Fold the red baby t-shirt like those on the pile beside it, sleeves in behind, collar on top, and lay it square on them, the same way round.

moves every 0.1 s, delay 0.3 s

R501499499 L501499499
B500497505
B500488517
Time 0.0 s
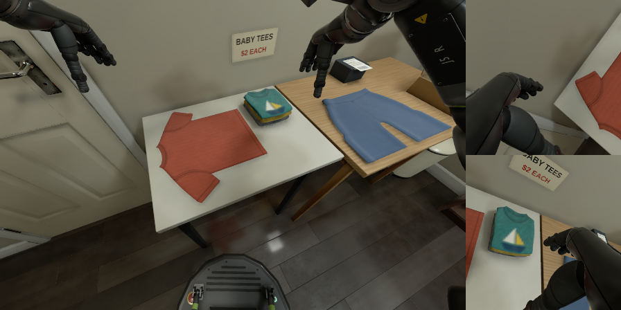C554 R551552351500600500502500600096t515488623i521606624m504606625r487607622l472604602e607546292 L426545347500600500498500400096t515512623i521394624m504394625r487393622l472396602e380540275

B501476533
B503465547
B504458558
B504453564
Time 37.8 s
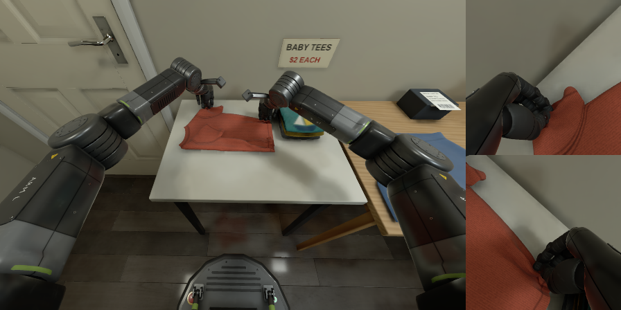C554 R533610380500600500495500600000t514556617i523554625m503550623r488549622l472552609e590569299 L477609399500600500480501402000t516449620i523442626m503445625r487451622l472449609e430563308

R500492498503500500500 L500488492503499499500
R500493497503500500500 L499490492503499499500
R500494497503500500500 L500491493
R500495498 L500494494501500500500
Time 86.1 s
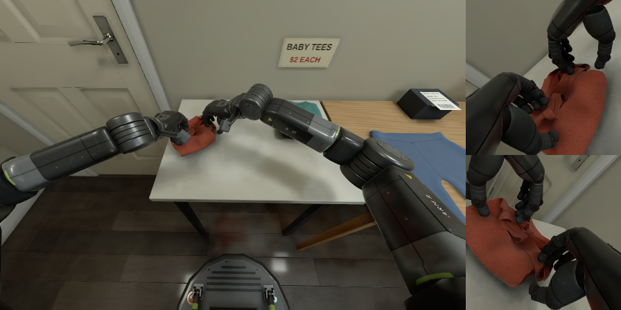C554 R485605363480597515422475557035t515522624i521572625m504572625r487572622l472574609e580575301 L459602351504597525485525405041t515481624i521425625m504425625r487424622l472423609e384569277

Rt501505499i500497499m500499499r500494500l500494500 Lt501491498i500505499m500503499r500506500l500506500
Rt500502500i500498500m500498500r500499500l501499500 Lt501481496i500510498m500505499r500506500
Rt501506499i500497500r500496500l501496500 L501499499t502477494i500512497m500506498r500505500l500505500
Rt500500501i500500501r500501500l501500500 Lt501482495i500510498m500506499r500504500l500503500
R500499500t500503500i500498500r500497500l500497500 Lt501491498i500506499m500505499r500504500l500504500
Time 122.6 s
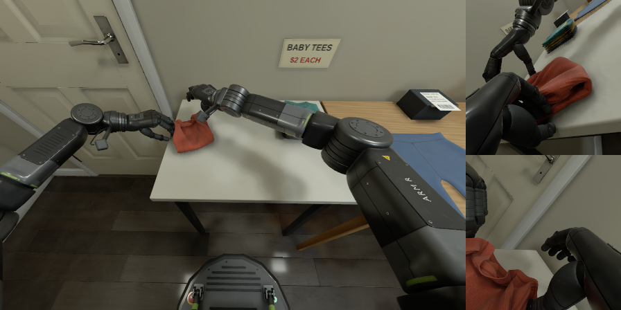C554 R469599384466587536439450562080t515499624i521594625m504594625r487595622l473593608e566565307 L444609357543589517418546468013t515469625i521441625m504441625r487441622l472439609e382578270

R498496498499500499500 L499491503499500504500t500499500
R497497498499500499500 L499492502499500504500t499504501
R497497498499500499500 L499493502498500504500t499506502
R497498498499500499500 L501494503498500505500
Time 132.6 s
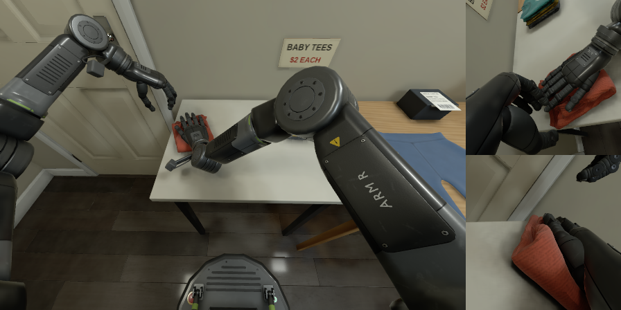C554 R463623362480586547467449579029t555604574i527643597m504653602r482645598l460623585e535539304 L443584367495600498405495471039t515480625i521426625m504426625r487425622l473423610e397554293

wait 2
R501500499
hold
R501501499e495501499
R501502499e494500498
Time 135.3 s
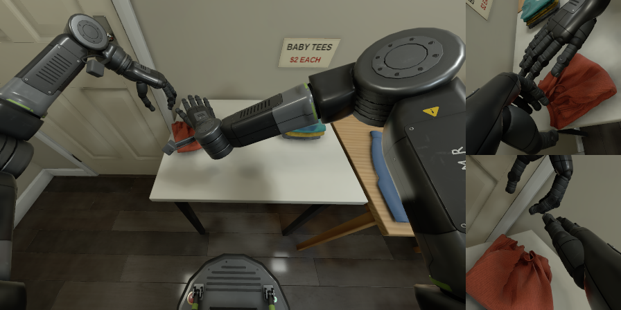C554 R473597355482589543466454582030t556604574i527643597m504653602r482645598l460623585e560529306 L443584367495600498405495471039t515480625i521426625m504426625r487425622l473423610e397553293

R533481480
R533482480498500499500
R534484480498500499500
R535486480497500499500e532482479
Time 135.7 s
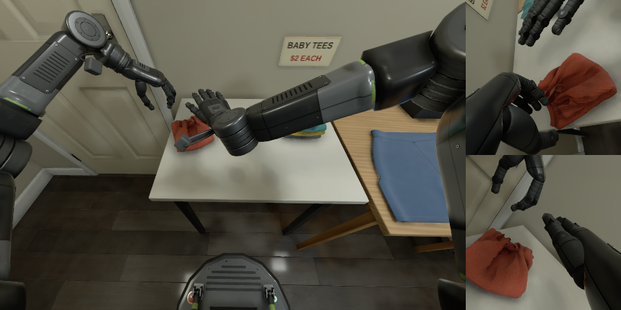C554 R485587347483591539465458583030t556604574i527643597m504653602r482645598l460623585e573519301 L443583366495600498405495471039t515480625i521426625m504426625r487425622l473423610e396553293

R536487480497500499500e533485477
R536487481498500499500e534490476
R535491481498500499500e534494476
R534491481498500499500
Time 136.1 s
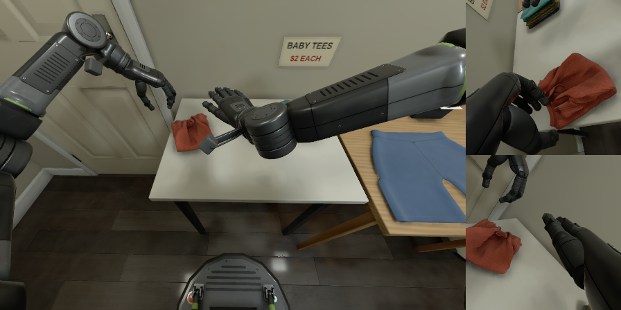C554 R499581339484592536464460585030t556604574i527643597m504653602r482645598l460623585e588512293 L443584367495600498405495471039t515480625i521426625m504426625r487425622l473423610e396553293

R533493482
R532495483498500499500
R529496484e533511475
R527497485499500499500e532515476
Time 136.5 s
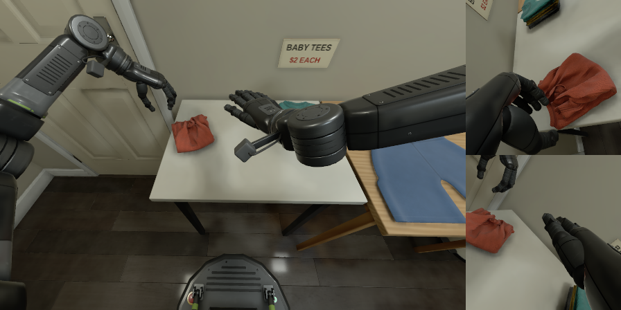C554 R514577331485593534464463585030t556604574i527643597m504653602r482645598l460623585e602510283 L443584367495600498405495471039t515480625i521426625m504426625r487425622l473423610e396554294

R524498487499500499500e525514478
R519498490e520513482 L500498499
R511499494
hold
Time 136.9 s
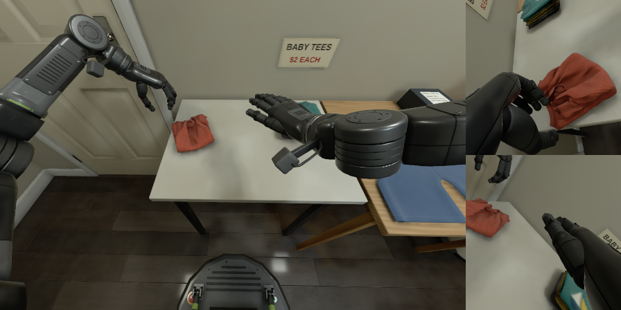C554 R527576324486594533463465586030t556604574i527643597m504653602r482645598l460623585e616514272 L443584367495600498405495471039t515480625i521426625m504426625r487425622l473423610e396554294

hold
R500499499
L501499498500501500500
L502498497500503501500
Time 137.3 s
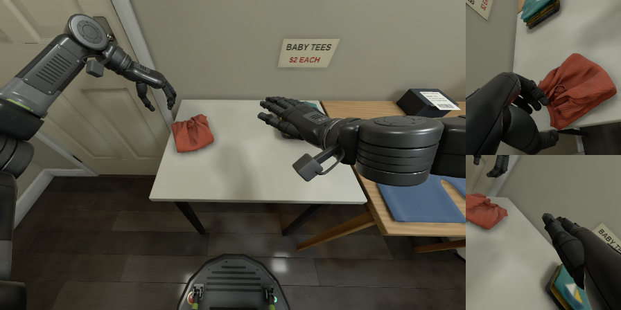C554 R532575322486594532463465586030t556604574i527643597m504653602r482645598l460623585e622517267 L442584367495600498405495471039t515480625i521426625m504426625r487425622l473423610e396554294

L503498495500505501500
L504499494501507502500
L506499493501509502500
L507499492500511502500
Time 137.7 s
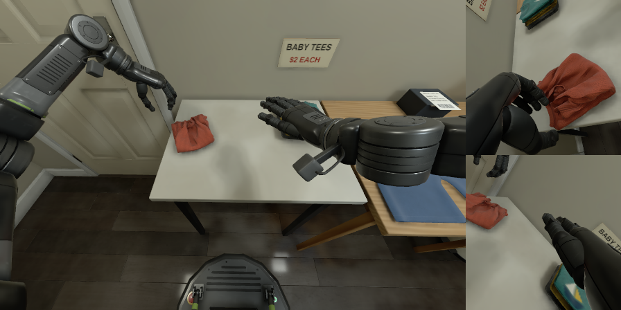C554 R532575321487594532463465586030t556604574i527643597m504653602r482645598l460623585e622517266 L443584367495600498404495472039t515480625i521426625m504426625r487425622l473423610e397554294

L507499491500511502500i500501500m500501500r500501500l500501500
L507499491500511503500
L508499490500513503500t500499500
L508500490501514503500t500499500
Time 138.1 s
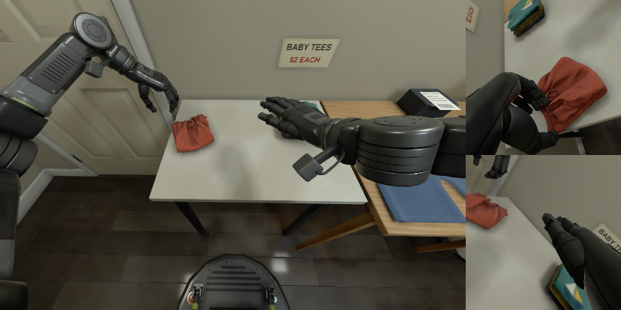C554 R532575321487594532463465586030t556604574i527643597m504653602r482645598l460623585e622517266 L445584364492600500401492485039t515480625i521426625m504426625r487425622l473423610e398553295

L509500490501514503500r500501500
L509500489500515504500
L510500489500516504500i500501500m500501500l500501500
L510500489500516504500
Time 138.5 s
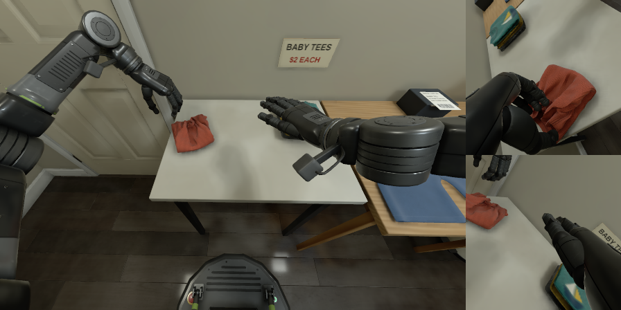C554 R532575321487594532463465586030t556604574i527643597m504653602r482645598l460623585e622517266 L448584361488599503401488503038t515480625i521427625m504427625r487426622l473424610e400553296

L510500489500516503500t500498500r500501500
L511500489501516503500t500499500e508496506
L511501489501516504500t500498500i500501500e508496505
L511501490501517504500t500499500e509497505
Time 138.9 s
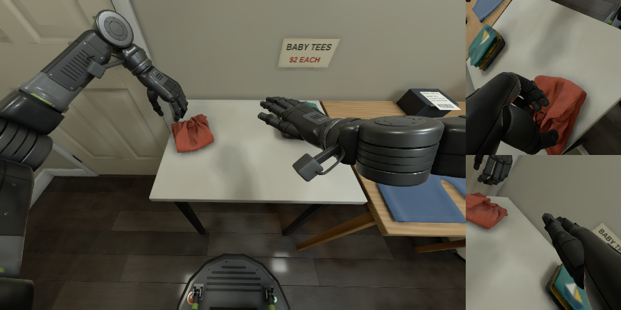C554 R532575321487594532463465586030t556604574i527643597m504653602r482645598l460623585e622517266 L452585357483598506405482526037t515480625i521427625m504427625r487427622l473425610e403553298

L511501490501516504500
L511503490502516504500
L510504490504516504500m500501500l500501500
L511506490505516503500
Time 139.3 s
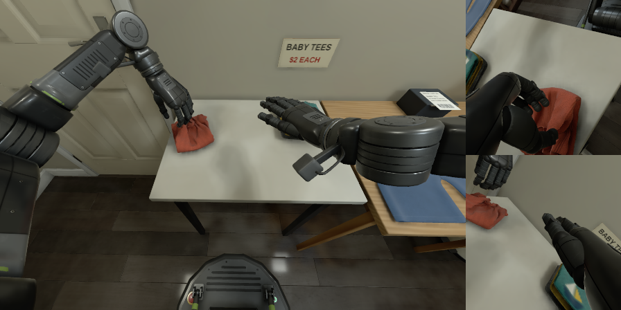C554 R532575321487594532463465586030t556604574i527643597m504653602r482645598l460623585e622517266 L456586353480597512415477548035t515478625i521428625m504428625r487428622l473425610e406552300

L510507491505515503500
L510509491504514503500
L509510491504513504500r500501500
L509510492504513503500
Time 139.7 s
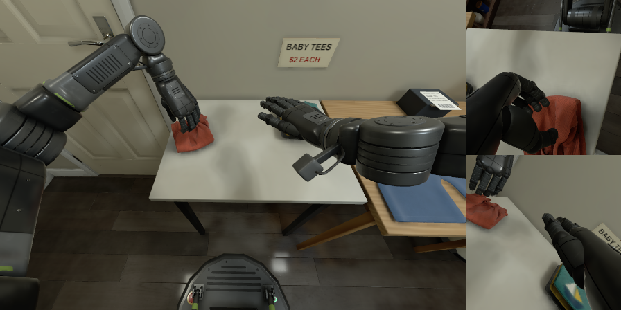C554 R532575321487594532463465586030t556604574i527643597m504653602r482645598l460623585e622517266 L461588349479595522430469565034t515478625i521429625m504428625r487428622l473426610e408552301

L509509493504513503500
L508509493503512503500
L508510493503511503500
L507509494503510502500
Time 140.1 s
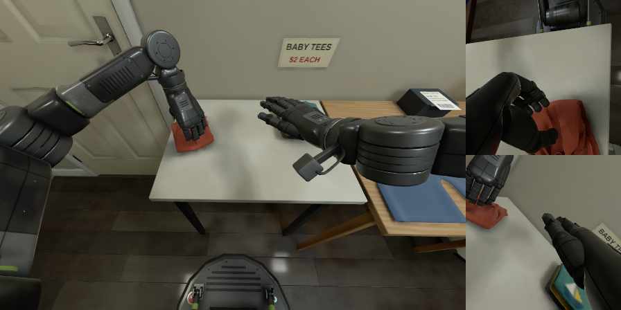C554 R532575321487594532463465586030t556604574i527643597m504653602r482645598l460623585e622517266 L465592346480592533447462575034t515478625i521429625m504429625r487428622l473426610e409554302

L506507495503508501500i500501500l500501500
L505506495502507501500
L504506496502506502500e502499501
L502503497501504501500
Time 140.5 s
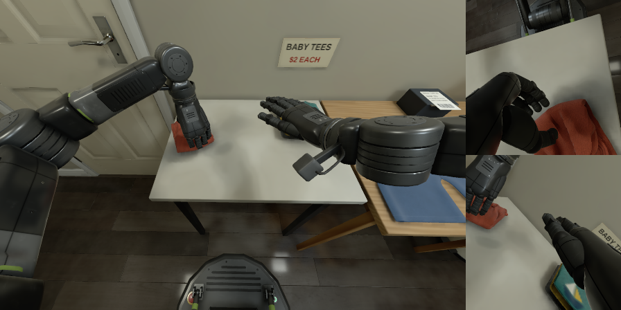C554 R532575321487594532463465586030t556604574i527643597m504653602r482645598l460623585e622517266 L469596344482590540462456581034t515478625i521429625m504429625r487429622l473426610e411556303

hold
hold
hold
hold
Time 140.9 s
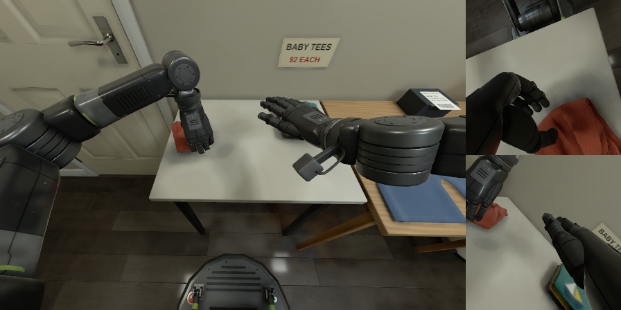C554 R532575321487594532463465586030t556604574i527643597m504653602r482645598l460623585e622517266 L470599343484588544470453583034t515478625i521429625m504429625r487429622l473427610e411556303

hold
L498499500
hold
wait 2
L500502499
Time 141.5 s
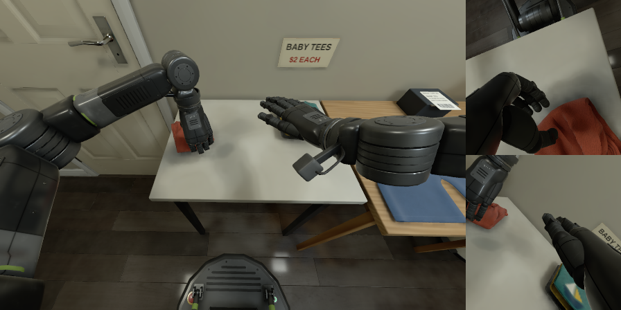C554 R532575321487594532463465586030t556604574i527643597m504653602r482645598l460623585e622517266 L470599343484588544470453583034t515478625i521429625m504429625r487429622l473427610e411556303

L500504499499500500500t500499500m500501500
L499507500
L499508500499500499500t500498500r500501500
L499509499499500499500t500499500
L500509499499500500500i500501500l500501500
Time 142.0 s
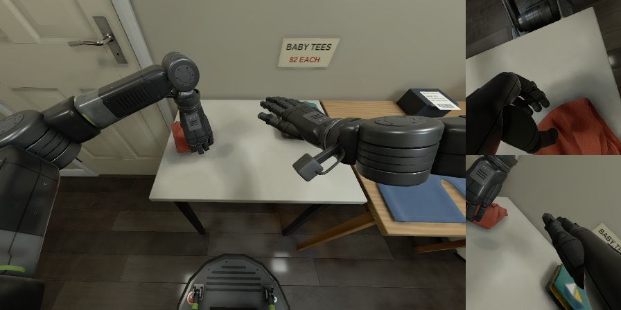C554 R532575321487594532463465586030t556604574i527643597m504653602r482645598l460623585e622517267 L470600343484589543470454583034t515478625i521429625m504429625r487429622l473427610e411557303

L500509500498500500500
L500509500
L499507500499500499500
L499505500t500498500i500502500m500502500r500502500l500502500
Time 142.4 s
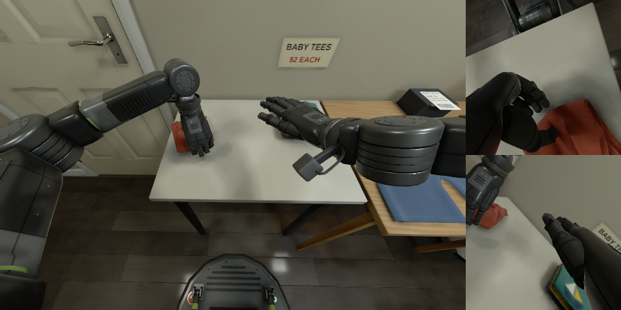C554 R532575321487594532463465586030t556604574i527643597m504653602r482645598l460623585e622517266 L470604343485590542469455584032t515476625i521430625m504430625r487429622l473427610e411559303

L499502500t500495499m500501500r500506500l500506500
L500501500502500501500t500497500m500502500r500502500l500501500
L500500500503500501500t500495499i500502500r500505500l500505500
L500500500503500501500t501488497i500506499m500504499
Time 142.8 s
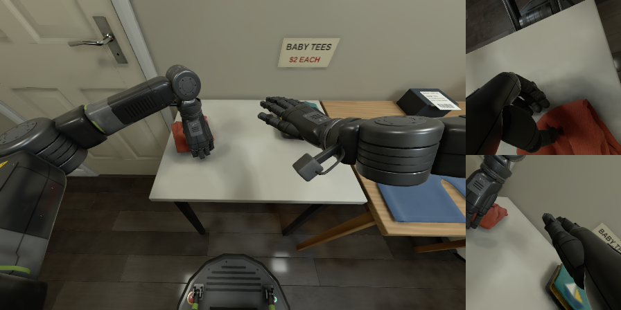C554 R532575321487594532463465586030t556604574i527643597m504653602r482645598l460623585e622517266 L470608343485591540469458585031t515476625i521431625m504430625r487430622l473428610e412561302

L499499500503500501500t500498500i500503500m500504500r500502500l500502500
L499499500503500501500t500494498i500504499m500502499r500503500l500503500
L499500500503500501500t499505502i500500501m500501501r500501500l500501500
L499500500503500501500t499500501i500503500m500504500r500503500l500503500
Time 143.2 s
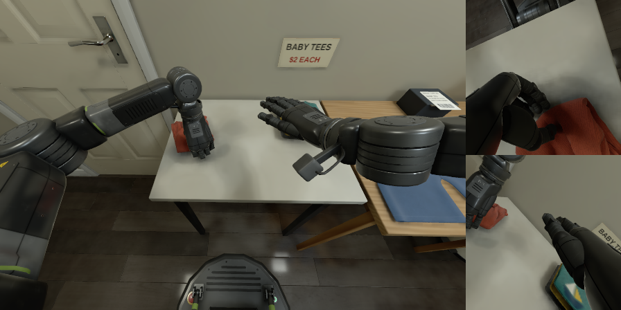C554 R532575321487594532463465586030t556604574i527643597m504653602r482645598l460623585e622517266 L470608344484589543469454584022t516470624i521434625m504432625r487435622l472433610e411561302

L499500500504500501500
L499500500505500502500t500494498i500504499m500502499r500504500l500504500
L499500500506500502500t502478492i500512496m500505498r500504500l500505500
L499500500506500502500t504466484i499518493m500508497r500504500
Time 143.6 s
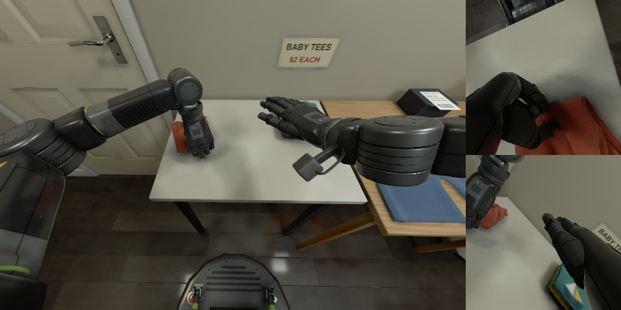C554 R532575321487594532463465586030t556604574i527643597m504653602r482645598l460623585e622517266 L470609345483587547470450582017t515468624i521437625m504435625r487437622l472435610e411561302

L499501500507500503500t505468482i499518492m500509496
L500501499508500503500t505471484
L500501499510500503500i499519492m501506497r500502500l500501500
L500502499510500503500t505471483m501506498l500502500
